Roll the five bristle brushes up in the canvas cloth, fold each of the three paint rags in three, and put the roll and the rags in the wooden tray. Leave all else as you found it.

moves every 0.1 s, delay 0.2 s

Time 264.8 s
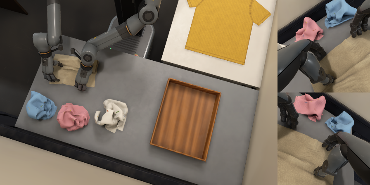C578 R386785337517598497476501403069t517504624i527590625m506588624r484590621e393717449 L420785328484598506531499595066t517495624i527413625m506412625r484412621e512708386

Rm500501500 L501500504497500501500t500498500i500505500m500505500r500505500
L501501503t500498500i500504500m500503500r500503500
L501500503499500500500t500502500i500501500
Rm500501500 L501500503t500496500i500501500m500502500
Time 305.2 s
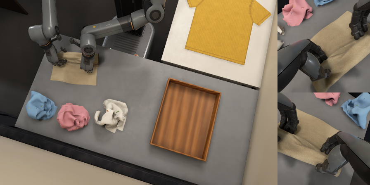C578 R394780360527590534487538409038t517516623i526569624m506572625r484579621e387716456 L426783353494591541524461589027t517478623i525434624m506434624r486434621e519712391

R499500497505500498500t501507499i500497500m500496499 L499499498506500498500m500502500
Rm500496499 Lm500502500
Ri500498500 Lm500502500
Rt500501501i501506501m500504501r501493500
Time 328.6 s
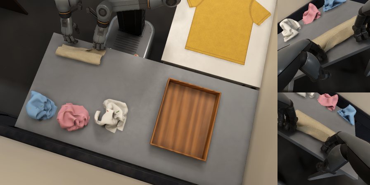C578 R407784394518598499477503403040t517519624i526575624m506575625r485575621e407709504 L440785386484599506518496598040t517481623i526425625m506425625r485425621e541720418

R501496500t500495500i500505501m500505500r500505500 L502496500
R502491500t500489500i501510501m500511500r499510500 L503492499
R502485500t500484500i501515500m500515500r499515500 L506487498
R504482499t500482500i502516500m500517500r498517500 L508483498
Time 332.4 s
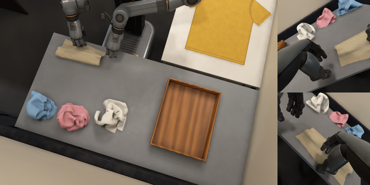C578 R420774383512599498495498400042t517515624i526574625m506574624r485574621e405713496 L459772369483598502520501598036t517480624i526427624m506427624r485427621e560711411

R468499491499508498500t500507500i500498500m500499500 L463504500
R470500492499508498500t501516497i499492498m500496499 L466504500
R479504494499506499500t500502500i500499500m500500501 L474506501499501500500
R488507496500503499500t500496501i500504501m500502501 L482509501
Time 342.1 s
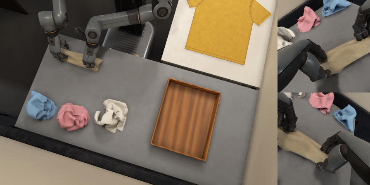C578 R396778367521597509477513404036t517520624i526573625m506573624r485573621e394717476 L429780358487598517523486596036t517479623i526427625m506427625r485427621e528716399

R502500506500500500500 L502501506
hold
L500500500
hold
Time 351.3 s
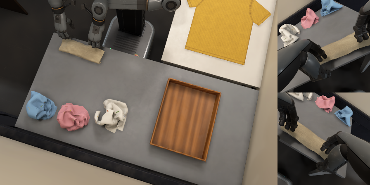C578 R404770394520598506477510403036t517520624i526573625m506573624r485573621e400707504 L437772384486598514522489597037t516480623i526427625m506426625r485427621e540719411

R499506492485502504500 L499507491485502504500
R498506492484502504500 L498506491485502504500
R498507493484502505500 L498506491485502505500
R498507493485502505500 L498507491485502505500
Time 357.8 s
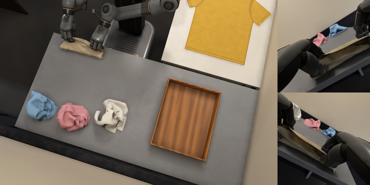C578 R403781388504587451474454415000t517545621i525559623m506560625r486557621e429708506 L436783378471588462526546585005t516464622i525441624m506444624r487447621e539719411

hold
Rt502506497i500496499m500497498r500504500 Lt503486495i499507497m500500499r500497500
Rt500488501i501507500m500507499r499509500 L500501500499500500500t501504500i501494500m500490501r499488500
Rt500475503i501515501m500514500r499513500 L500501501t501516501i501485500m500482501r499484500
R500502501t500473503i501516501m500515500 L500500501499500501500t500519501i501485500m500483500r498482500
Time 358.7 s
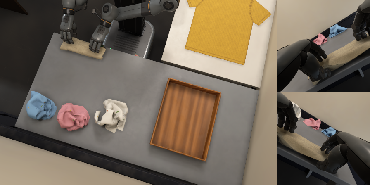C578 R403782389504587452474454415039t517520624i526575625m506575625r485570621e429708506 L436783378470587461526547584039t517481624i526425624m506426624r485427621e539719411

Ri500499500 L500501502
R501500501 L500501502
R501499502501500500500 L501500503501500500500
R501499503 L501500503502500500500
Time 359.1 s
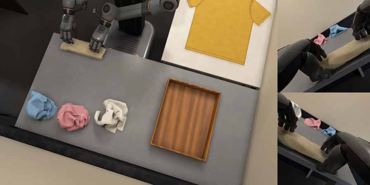C578 R403782389504587452474454415041t517518623i526576625m506575624r485575621e429708506 L436783379470587460526548584039t517480623i526425624m506425624r485425621e539719411

R501499503501500500500 L501499503502500499500t500502500
R501499503502500499500 L501499503502500499500
R501499503 L501499502502500499500
R501499503501500500500 L500500502502500499500
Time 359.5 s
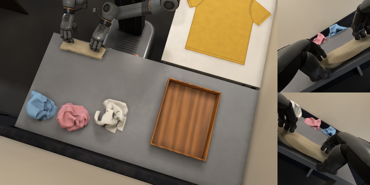C578 R403782390504588453474455415041t517518623i526575625m506575624r485575621e429708507 L436783380471588462526545585040t517481623i526425624m506425624r485425621e540719412

R501500503501500500500 L500500503502500500500
R501500503501500500500 L501499503502500500500t500499500
R500500502501500500500
hold
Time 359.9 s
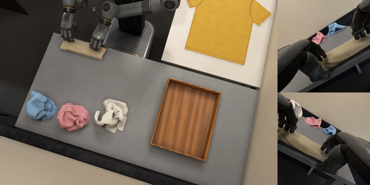C578 R404782392505589455473457414041t517518623i526575625m506575624r485575621e429707508 L436783381472589465527543586041t517482623i526425624m506425624r485425621e540719413

hold
hold
L499500500e501503513
Le502505530
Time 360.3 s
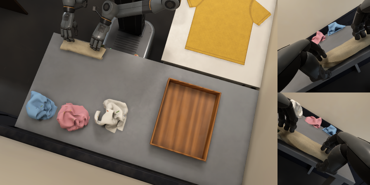C578 R404782392505589455473458413041t517518623i526575625m506575624r485575621e429707508 L437783382472590466527542587040t517481623i526425624m506425624r485425621e541719413

Le501505538
L500499501e499503540
Le496502539
Le494500538
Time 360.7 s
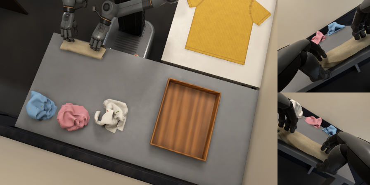C578 R404782392505589455473458413041t517518623i526575625m506575624r485575621e429707508 L437783382472590466527541587040t517481623i526425624m506425624r485425621e541721424

Le491499538
R500497500 L500498500t500495500i500504500m500505500r500505500e493497529
R500493500 L501493500e499497516
R500488500 L503486499i500504500m500505500r500505500e504497509
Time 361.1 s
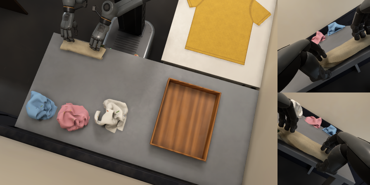C578 R404782392505589455473458413041t517518623i526575625m506575624r485575621e429707508 L437783382472590466527541587040t517481623i526425624m506425625r485425621e538721441

R501483499 L505480499t500496500i500504500m500505500r500505500
R500480499 L505477498500501500500i500504500m500505500r500505500
R499480500501500499500 L507478496499503500500t500496500i500504500m500505500r500505500
R498484500503500499500 L510483493498506500500t500496500i500504500m500505500r500505500
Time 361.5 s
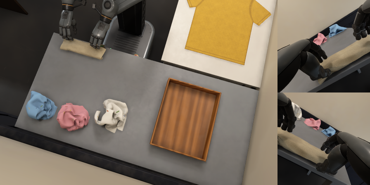C578 R404776392505589455473458413041t517518623i526575625m506575624r485575621e428705510 L438776381472590466527541587028t517476623i526430624m506432625r486432621e539719447

R496489499505500500500 L514490489498511500500t500496500i500504500m500505500r500505500
R495493499506500500500 L517494485498514500500t500496500i500504500m500505500r500505500
R495494498506500499500 L518496484497515500500t500496500i500504500m500505500r500505500
R495494499506500499500 L518496484497515500500t500496500i500504500m500505500r500505500
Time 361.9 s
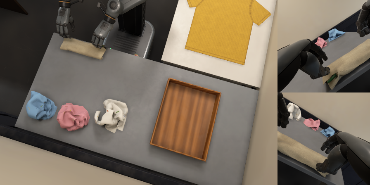C578 R402769392505592460473463411041t517518623i526575625m506575624r485575621e425703513 L443770378468589467538543582018t517471624i525435624m506438625r486438621e547717446

R494494499507500499500 L518495485497515500500t500496500i500504500m500505500r500505500
R494495499507500499500 L518495485497515501500t500496500i500504500m500505500r500506500
R494495499506500499500 L518495484497516501500t500496500i500505500m500505500
R495495500506500499500e480500499 L515497484497516500500t500495500i500505500m500504500e501499511
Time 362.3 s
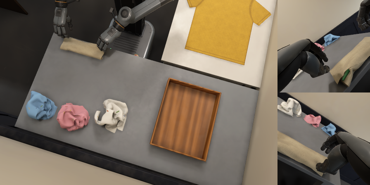C578 R400767392507595470472473408041t517518623i526575625m506575624r485575621e418703513 L451768371461587471555547569008t517466624i525440625m506444625r487444621e560713436

R495495500506500499500 L515499484497516500500t500495500i500505500
R496496500504500500500 L514503487498515501500t500495500i500505500r500501500
R497498500502500500500 L509504489497515502500t500499500i500501500
L505507488497516502500t501493498i500504499m500502499
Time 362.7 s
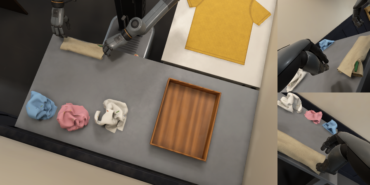C578 R398765392508597478472481406041t517518623i526575625m506575624r485575621e410704512 L457767365455586477568550554000t517462624i524445625m506448625r487448621e561713440

L504510487498516503500t502484494i499509496m500505497
L504511488498515503500t503476489i499514494m500507496
L503510489497515503500t502484493i499510496m500505498
L502509489497515502500t501493497i500505498m500502499
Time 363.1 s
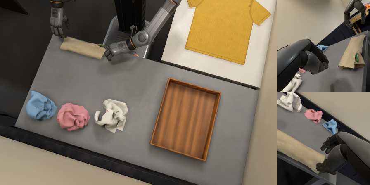C578 R398765392508598480472483406041t517518623i526575625m506575624r485575621e408704512 L460770360448584485577554534000t517458623i524447625m506450624r487449621e556715436

L502509489498515502500t500501500i500501499m500500501
L503510488498515502500i500501500m500499500
L504510488498515502500m500500499
L503508490498513502500m500500499
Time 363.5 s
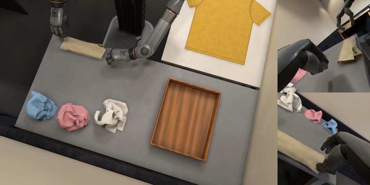C578 R398765392508597479472482406041t517518623i526575625m506575624r485575621e408704512 L461775355441581496580559511000t516458623i524447624m506450625r487449621e553717424

L502506493498510502500
L501503496499506501500m500501500
L500501498
hold
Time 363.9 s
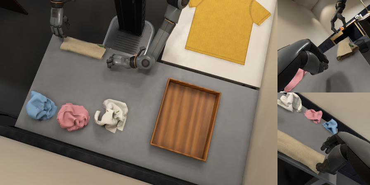C578 R398765392508598479472483406041t517518623i526575625m506575624r485575621e408704512 L462778351438579504578562495000t516458623i524447625m506449624r487449621e548717412

R500499500 Li500502499
Lt501498500
hold
Le509494492
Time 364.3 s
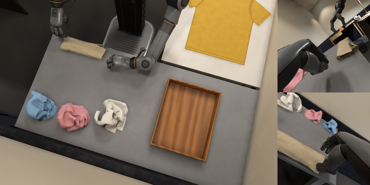C578 R398765392508597479472482406041t517518623i526575625m506575624r485575621e408704512 L462778351438579505578562494000t516459623i524447625m506450624r487449621e548716410

Le515489485
Le516487483
Le514488484
Le512488484
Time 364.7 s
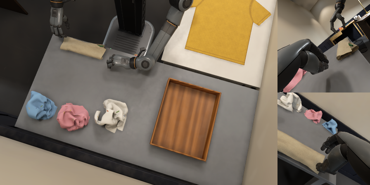C578 R398765392508597479472482406041t517518623i526575625m506575624r485575621e408704512 L462778351439579504579562494000t517458623i524447625m506449624r487449621e551714407

L500500501e511487483
Rt500496500i500504500m500504500r500505500 L500500501500499500500t500499499i500501499m500499500r500499500e509488487
R500500500501500500500t500490500i501510500m500510500r499510500 L499499502501497498500t500510501i501490501m500489502r499489501e509493496
R500500498502500499500t500488500i501512500m500512500r499512500 L498496504502494497500t500526502i502475502m500477502r498478502
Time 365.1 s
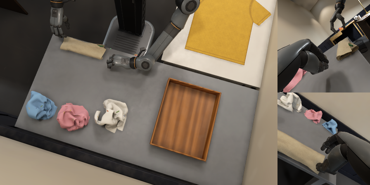C578 R398765392508597479472482406041t517518623i526575625m506576624r485575621e408704512 L462778351439579504579562494000t517458623i524447625m506449624r487449621e556708400

R499500497503500498500 L496494508503490496500t500534501i503473501m500468501r497469500
R499500497504500498500 L495492509503487494500t500526499i502477499m500477499r498477499
R499501497504500498500 L494490510503486493500i501486498m500484498
R499500496504500498500 L494490510503486494500r499493499
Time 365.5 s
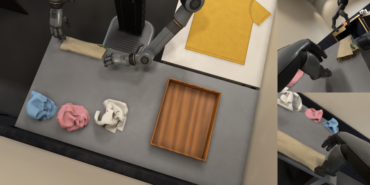C578 R398765391510598483472486405064t517506623i527587625m506587624r484587621e406704511 L461776353443582501582557506047t517485625i526422626m506422626r485423623e561706401

R499500495504500498500 L494491510503486494500
R499500495504500498500 L494491509503486493500
R498501496504500498500 L494491509503486493500
R498501496504500498500 L494491509503486494500
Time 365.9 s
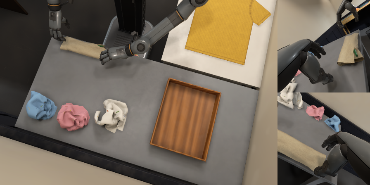C578 R397765390513598489472493404066t517506623i527588625m506588624r484588621e402706507 L459772357452588493584548526065t517494623i527412625m506412624r484413621e567705407

R499501496504500498500 L494492509504486494500
R499501496504500499500 L493493509504486494500
R500501496503500499500 L490495509504486495500
R500502497 L488498510506486495500
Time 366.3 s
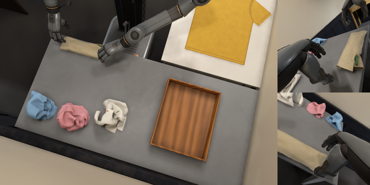C578 R397766388516599495472500404066t517506623i527588625m506588624r484588621e398707504 L456769361463592490580537547066t517494623i527412625m506412624r484412621e570702407

R500503499 L486500510507486496500
R500503499 L484502510507486496500
R501503499 L484503510507486497500
R501504499 L483502510507486497500
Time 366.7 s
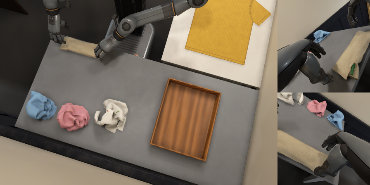C578 R397767387517598497472502404066t517506623i527588625m506588624r484588621e397708501 L451768365471595492570527566066t517494623i527412625m506412624r484412621e567705406

R501504499 L484502510507486496500
R501503499 L484502510507487496500e475514507
R501503499 L483502510507487497500e474513508
R501503499 L483502509506486497500e472514510
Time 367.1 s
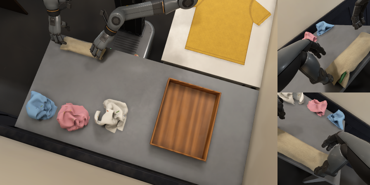C578 R397768387517599497472502404066t517506623i527588625m506588624r484588621e397709501 L445769369477597496557517580066t517494623i527412625m506412624r484412621e557712410

R501504499 L484502509507486497500
R500504499 L485503509507487497500
R500505499 L486505508505489497500
R501507499 L489507506504492498500
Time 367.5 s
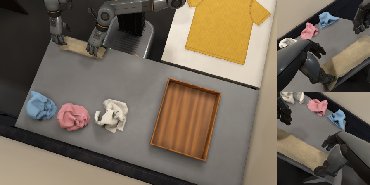C578 R398770386517598497472502404066t517506623i527588625m506588624r484588621e398709500 L437770374482598504537503593066t517494623i527412625m506412624r484412621e545718414

R501509500 L493510504502496499500
R500511500 L495513502
R500512500 L497514501
R500511500 L497513501
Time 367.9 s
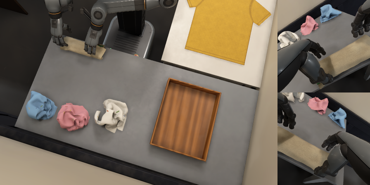C578 R398773386517598497472502404066t517506623i527588625m506588624r484588621e399710499 L433774377484598507528498596066t517494623i527412625m506412624r484412621e536721417

R500508500 L497510501
R500506500 L498506501
hold
hold
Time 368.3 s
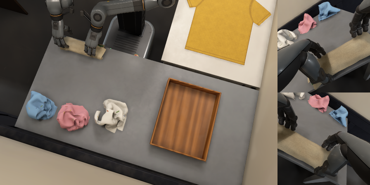C578 R398778386517599497472502404066t517506623i527588625m506588624r484588621e400711498 L431779377484598507528498596066t517494623i527412625m506412624r484412621e534721418

R500501500503500499500 L500502499503500499500
R500503499505500498500 L500504499505500499500
R499505498506500498500 L499504498505500499500
R499505498506500499500 L499504497505500498500
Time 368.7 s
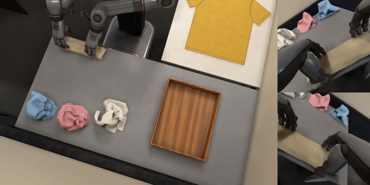C578 R398778386518598500472505404066t517506623i527588625m506588624r484588621e399711498 L431780377485598509528495596066t517494623i527412625m506412624r484412621e533721418

R499504499505500499500 L500505498506500498500e495499492
R499503498505500498500 L500507499506500498500m500499501
R499503499 L501507500505500498500
hold
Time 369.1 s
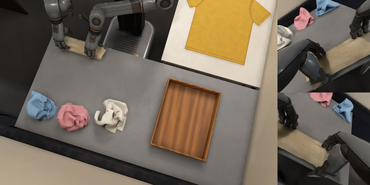C578 R398780386520598508472513405066t517506623i527588625m506588624r484588621e396712494 L431781376486598516528488595065t517494623i527412625m506414623r484412621e532721415

Lm500497502
Lm500496502
hold
Lm500495503
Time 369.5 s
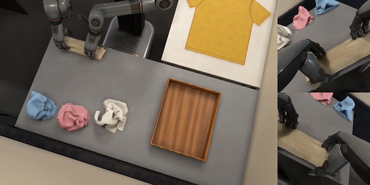C578 R398781385521597509472515405066t517506623i527588625m506588624r484588621e396712492 L431780376487598518528486595065t517494623i527412625m506414623r484412621e531721414

Rm500500501
Lm500494503
Li500501500
Lm500501499
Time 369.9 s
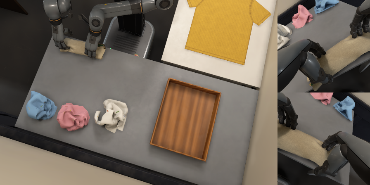C578 R398781385521597509472515405066t517505623i527588625m506588625r484588621e396713492 L431782377488597519528485595067t517494623i527412624m506410626r484412621e531721415

Lm500503498
hold
hold
Rm500500499 Lm500501500
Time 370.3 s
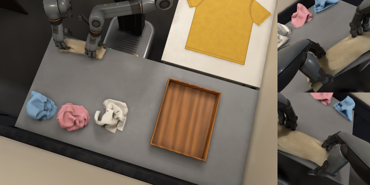C578 R398781385521597509472515405066t517505623i527588625m506588625r484588621e396713492 L431782377488597520528484595066t517494623i527412624m506411625r484412621e531721415

R500499499t500506500i499494500m500495499r500495500 L500499500499500500500t500494500i499506500m500505500r500505500
R500498498501500500500t500512500i499489500m500490499r501490500 L499497499498500501500t500488500i499511500m500510500r501511500
R500497498t500513500i499488500m500488500r501489500 L499496498497500501500t500487500i499513500m500512500r501512500
R499496497501500500500t500512500i499488500m500488500r501488500 L499496497497500501500t500494500i499507500m500508500r501507500
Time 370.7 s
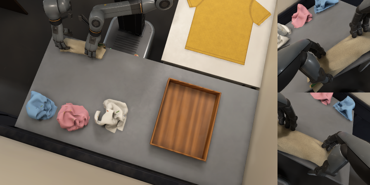C578 R398781385521597510472515405064t517506623i527587625m506587624r484587621e395713492 L431782377488597519528485595063t517493623i527414624m506413625r484413621e531721415

R499497497t500509500i500495500m500496500r500495500 L500496497t501492500i500504500m500502500r500505500
R499498497t500502500i500495500m500495500r500494500 L499498497t501482497i499509499m500504499r500505500
R499499497t500502500 L499500497t502474494i499514497m500507498
R499500497501500499500i500498500m500499500r501494500 L499500497t501480495m500508499r500505500
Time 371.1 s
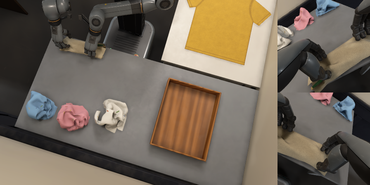C578 R397779384521597511472517405034t517522623i526572625m506574624r485574621e395713491 L431780375486598516528489595039t517480623i526426625m506424625r485425621e532721415

R499501497t501510498i500495499m500498499r500495500 L499500497t499512502i500495501m500501501r500499500
Rt500499500i500499500m500500501r500500499 L499500497r500499500
Rt500507499i500496499m500497500r500497500 Lt499517504r500498500
Rt499497501i500502501m500499501r500503500
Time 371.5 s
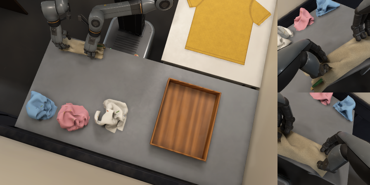C578 R397780383522597512473518405026t517527623i525568624m506571624r486567621e394713489 L430780374486598516528489595020t517468621i525433623m506430624r485429621e531721414

Rr500502500
Rt500496501
Ri500501500
hold
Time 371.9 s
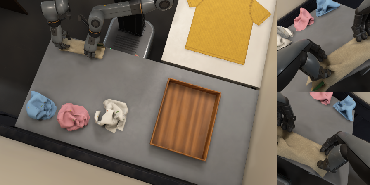C578 R397779383522597512473518405027t517526623i525569625m506569625r485569621e394713489 L430780374486598516528489595034t517479624i526428624m506428625r485428621e531721414

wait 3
R500501500496500501500 L500501500497500501500
R500501500493500502500 L500502500494500502500
R501501501491500503500 L501502501493500502500
R501501501491500503500 L500502501493500502500
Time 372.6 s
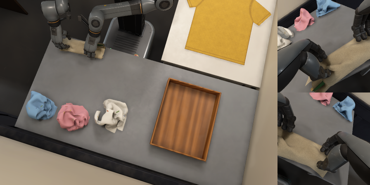C578 R397780382521597510472515405029t517524624i526570625m506570625r485570621e394713490 L430780373486598514528490596034t517479624i526428624m506428625r485428621e531721414

R501502501491500503500 L500502500493500502500
R500502501492500503500 L500502500494500502500
R500501500495500502500
L500501500499500501500
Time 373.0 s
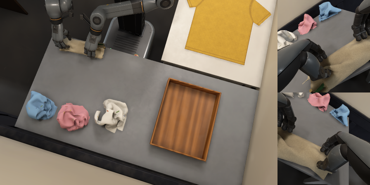C578 R397780382518598498472503404029t517524624i526570625m506570625r485570621e399712495 L430781373483599505528500596034t517479624i526428624m506428625r485428621e532721416

hold
hold
hold
hold
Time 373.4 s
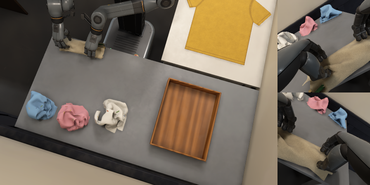C578 R397780382515598492472497404029t517524624i526570625m506570625r485570621e401712496 L430782373482598500528505596034t517479624i526428624m506428625r485428621e533721416

R500502500 L500501499504500498500
R500504500 L499502498507500497500
L499502499505500498500
R500501500 L500501499502500500500
hold
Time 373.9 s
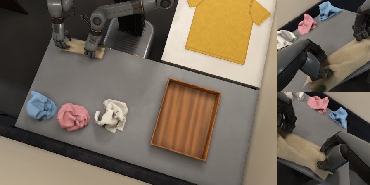C578 R397781382515598492472497404029t517524624i526570625m506570625r485570621e401713496 L430782373484599506528499596034t517479624i526428624m506428625r485428621e532721416

L500500500
hold
hold
hold
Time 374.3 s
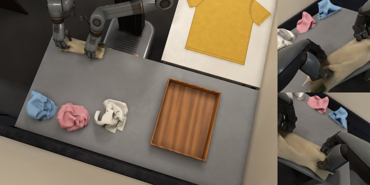C578 R397782382515598492472497404029t517524624i526570625m506570625r485570621e401713496 L430783373484598508528497596034t517479624i526428624m506428625r485428621e532721415

R500500499t500506500i499494500m500494500r500495500 L500500499499500500500t500494500i500504500m500505500r500505500
R500500498 L499500497
R499500497i499494500m500494500r500495500 L499500497498500500500t500494500i500504500m500505500r500505500
R499500497499500500500t500505500i499494500m500494500r500495500 L499500497498500501500t500495500i500504500m500505500r500505500
